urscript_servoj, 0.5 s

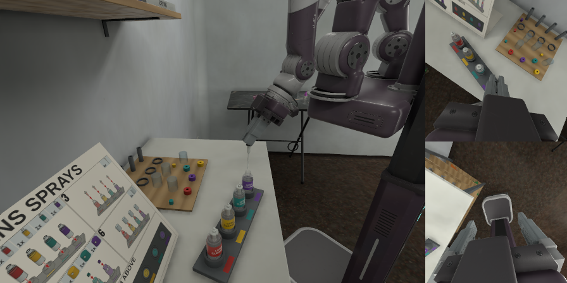R joints -29 16 29 109 0 26 29, 349 -28 1019, 0 0 -100, 0 -100 0, 94. L joints 71 -9 52 141 -1 -40 0, 146 429 1024, 20 55 -81, 94 -34 0, 7. Torso joints 807. Base. Camera -230 824 1284, 73 -53 -44, -60 -80 -3
servoj([-0.5056, 0.2759, 0.5083, 1.9035, -0.0008, 0.4555, 0.5064]) # right
rq_move(0) # right
servoj([1.2334, -0.1484, 0.9037, 2.4642, -0.0112, -0.7025, 0.0063]) # left
rq_move(237) # left
set_torso([0.807])
set_base([0.000, 0.000, 0.0000])

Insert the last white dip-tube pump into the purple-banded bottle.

servoj([-0.5067, 0.2767, 0.5077, 1.9023, -0.0016, 0.4566, 0.5081]) # right
servoj([1.2316, -0.0794, 1.0070, 2.3890, -0.0066, -0.7984, 0.0029]) # left
